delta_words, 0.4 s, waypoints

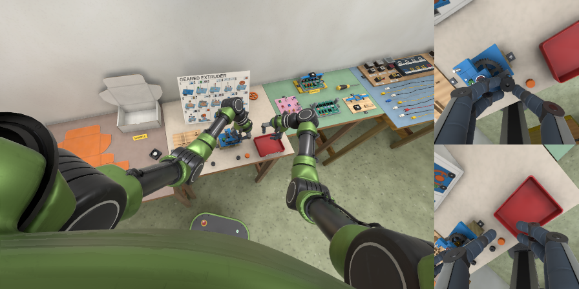R 275 832 482, -19 98 9, 88 21 -42, 33, tips 0 -26 146, 12 24 147, -12 24 147. L 119 847 471, -5 100 0, 92 4 -39, 14, tips 0 17 145, 12 -17 146, -12 -11 145. Base. Head 13 63. Camera 964, 0 89 45, 100 0 0

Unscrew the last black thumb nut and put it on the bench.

R right 1 down 1 away 1 close 1t500500500i500500500m500500500 L right 2 down 1 away 5 tipaway 1 ccw 58 tipright 1 close 14t500492498i500507498m500501500 B500500500
